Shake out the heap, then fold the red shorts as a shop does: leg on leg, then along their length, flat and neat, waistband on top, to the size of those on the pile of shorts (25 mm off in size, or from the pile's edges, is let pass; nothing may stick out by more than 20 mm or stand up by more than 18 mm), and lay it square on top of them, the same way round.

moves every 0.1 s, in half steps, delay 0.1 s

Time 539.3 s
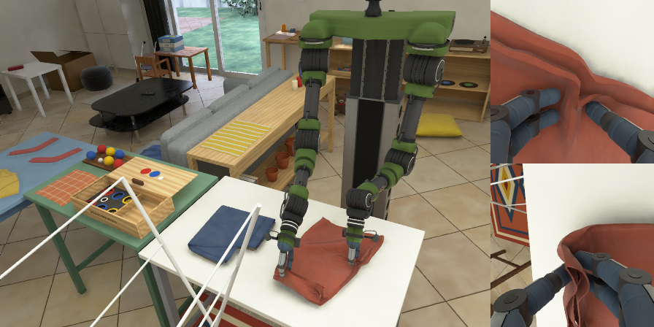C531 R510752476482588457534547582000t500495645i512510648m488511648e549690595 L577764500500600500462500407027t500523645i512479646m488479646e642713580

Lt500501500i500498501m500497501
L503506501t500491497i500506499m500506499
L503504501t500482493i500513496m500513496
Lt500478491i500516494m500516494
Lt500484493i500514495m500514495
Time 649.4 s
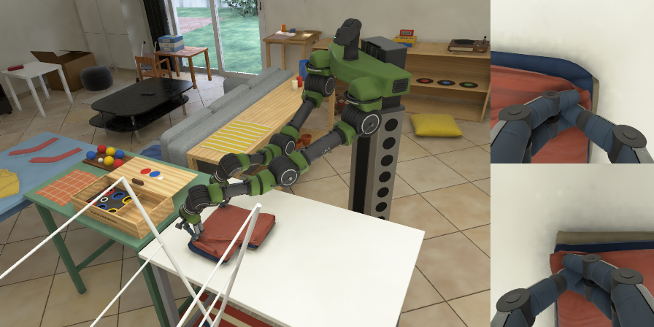C531 R451755584500600500592500461000t500501642i512499644m488500644e525715640 L425754534500600500416500554000t500497641i512499644m488499644e520699557

R500460500m500483490 L510458502
R499462498 L518460500
R497462493 L525464497
R494464487 L533466496
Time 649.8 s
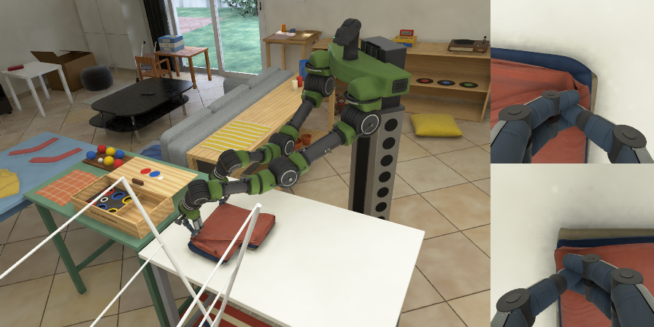C531 R450750584500600500592500461000t500501642i512499644m488500644e524714639 L426749534500600500415500553000t500497641i512499644m488499644e521700557

R492468482 L538470496
R491472480t500518488i500485491m500485491 L541474494t500481486
R492476482 L540480495
R493480486m500484491 L533484496
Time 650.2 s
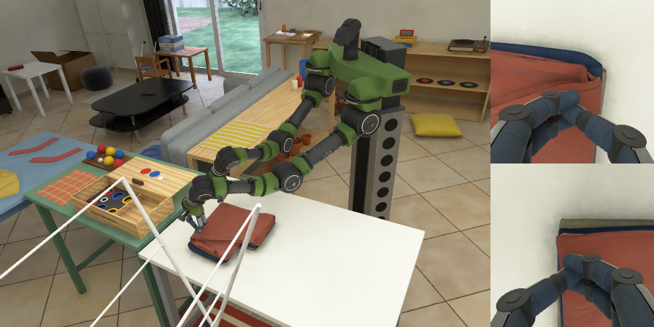C531 R449745581500600500592500461000t500501642i512499644m488500644e522707636 L431744532500600500415500553000t500497641i512499644m488499644e525708557

R496486491t500515491i500488493m500488493 L523490498t500485491i500514493m500513493
Rt500509494i500493496m500493496 L513492500t500491494i500508496m500508496
Rt500503498i500497499m500497499 Lt500497498i500504499m500503499
Rt500498501i500501501m500501501 Lt500503501i500499501m500498501
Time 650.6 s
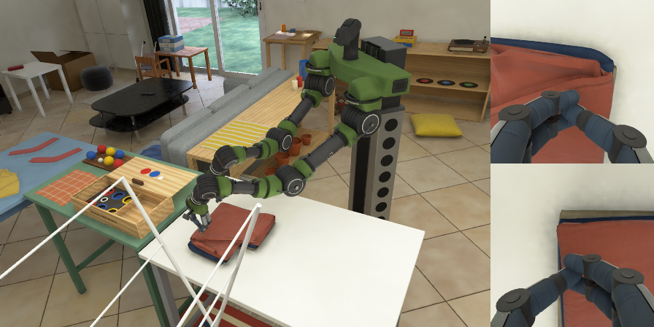C531 R448743579500600500592500461000t500501642i512501644m488501644e522705635 L434743532500600500415500553000t500498642i512498645m488499644e526710557

Rt500496501i500503501m500503501 Lt500505501i500497501m500496501
Rt500496501i500503501m500503501 Lt500504501
Lt500504501i500497501m500497501
hold
Rt500497501m500503501 Lm500497501
Rt500496501i500503501 L502498504
Lt500504501m500497501
hold
Li500497501m500496502
hold
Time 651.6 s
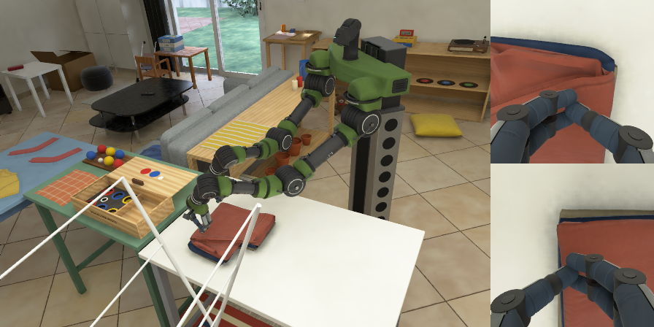C531 R448743579500600500592500461000t500497642i512503645m488503645e521705635 L435743532500600500415500553000t500503642i512496646m488495646e526710557

Rt500496501i500504501m500504501 Lm500497501
Lm500499500
R501500502 L498498501t500490495i500509496m500510496
R497504499 L491500500t500479488i500517491m500518491
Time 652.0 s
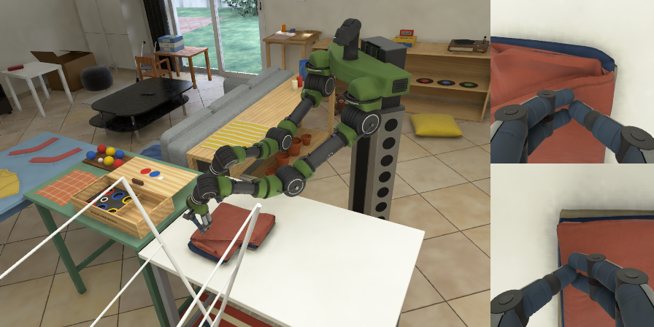C531 R448743579500600500592500461000t500494643i512506646m488506646e521705635 L435743532500600500415500553000t500504642i512495646m488494646e526710557

R496508495t500510495i500492496m500492496 L482504500t500476484i500520488m500521488
R492514493500498500500t500520488i500483491m500483491 L475508498500502500500t500484490i500514492m500514492
R494518492t500524485i500480489m500480489 L471512496t500493496i500508496m500508496
R494520492t500516491i500486493m500486493 L471514496t500499500i500503499m500502499
